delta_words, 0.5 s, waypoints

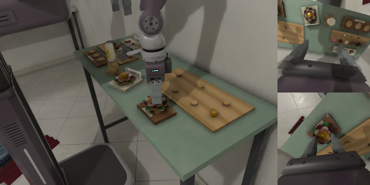R 15 359 525, -1 100 0, 3 0 100, 46. L -85 167 842, 0 100 0, -51 0 86, 94. Base. Camera 423, -6 55 83, 99 11 0

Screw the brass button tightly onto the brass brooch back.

R right 74 up 10 near 27 ccw 46 close 12 L right 0 tipaway 0 B500500500
